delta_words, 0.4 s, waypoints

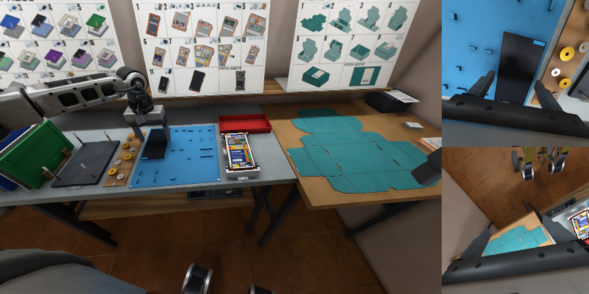R 317 161 98, 0 100 0, -97 0 26, 110. L -240 376 423, 0 100 1, -100 0 -8, 84. Base. Head 15 45. Camera 407, 0 71 71, 100 0 0

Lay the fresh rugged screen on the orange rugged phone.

R right 0 L down 12 tipnear 1 B500500500
